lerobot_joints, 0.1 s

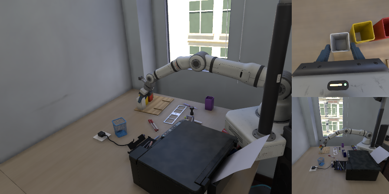R joints -43 74 45 1 30 -2, 680 582 88, 36 35 -86, 70 -72 0, 59. Torso joints 536. Base. Camera -758 722 785, 90 -11 -43, -16 -98 -9
{"j1.pos": -43.0, "j2.pos": 74.4, "j3.pos": 44.7, "j4.pos": 1.1, "j5.pos": 30.5, "j6.pos": -1.8, "grip.pos": 53, "t1.pos": 535.6, "forward.pos": 0.0, "left.pos": 0.0, "turn_left.pos": 0.0}

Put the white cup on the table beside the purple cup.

{"j1.pos": -43.0, "j2.pos": 74.3, "j3.pos": 44.7, "j4.pos": 1.2, "j5.pos": 30.5, "j6.pos": -1.8, "grip.pos": 41, "t1.pos": 535.7, "forward.pos": -0.1, "left.pos": 0.0, "turn_left.pos": 0.0}
